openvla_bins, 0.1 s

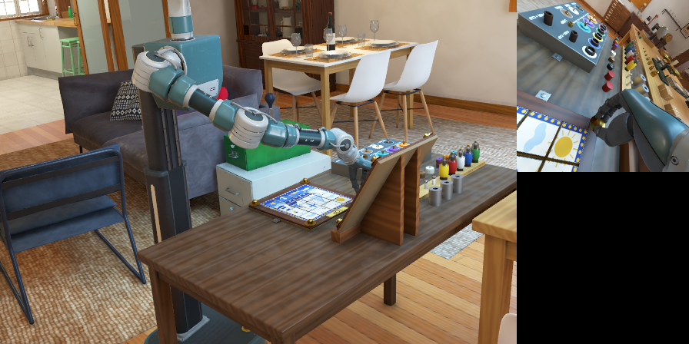R 346 56 2018, 6 94 35, 83 -24 50, 10, tips 15 34 124, 24 58 126, 6 58 125, -10 43 56, -22 42 50. Base. Camera 1605, -7 -94 -34

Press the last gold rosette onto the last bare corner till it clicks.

127 129 128 128 128 128 0 128 128 128 128 128 128 128 128 128 128 128 128 128 128 128 128 128 128
